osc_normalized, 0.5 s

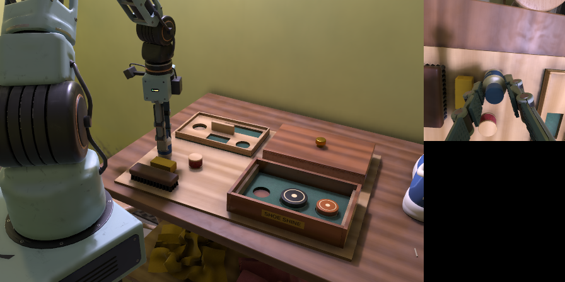R 425 245 64, 1 0 -100, 80 60 0, 35. Base. Camera -156 -484 592, 62 60 -50, 69 -72 0

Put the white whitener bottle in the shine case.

[0.009, -0.078, 0.144, -0.001, 0.001, -0.014, 1.00, 0.000, 0.000, 0.000]
